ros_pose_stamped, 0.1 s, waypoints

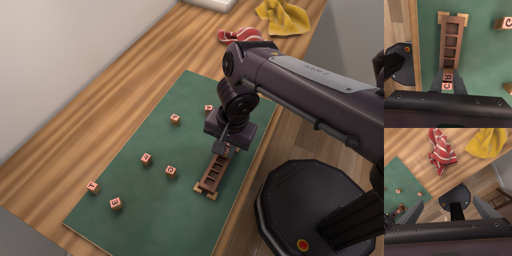R 438 70 342, 0 0 -100, 0 -100 0, 110. L 233 451 50, 0 0 -100, 87 50 0, 21. Base. Camera 5 696 604, 49 -31 -82, -53 -85 0
right_pose: {position: {x: 0.4380, y: 0.0700, z: 0.3417}, orientation: {x: 1.000, y: 0.000, z: -0.001, w: 0.001}}
right_gripper: {position: 0.1100}
left_pose: {position: {x: 0.2331, y: 0.4506, z: 0.0504}, orientation: {x: 0.501, y: 0.866, z: -0.001, w: 0.001}}
left_gripper: {position: 0.0208}
base: {forward: 0.0000, left: 0.0000, turn_left: 0.000}

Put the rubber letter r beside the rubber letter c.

right_pose: {position: {x: 0.4372, y: 0.0704, z: 0.3418}, orientation: {x: 1.000, y: 0.000, z: 0.000, w: 0.001}}
left_pose: {position: {x: 0.2323, y: 0.4510, z: 0.0492}, orientation: {x: 0.505, y: 0.863, z: -0.001, w: 0.000}}
left_gripper: {position: 0.0438}
base: {forward: 0.0002, left: 0.0000, turn_left: 0.000}
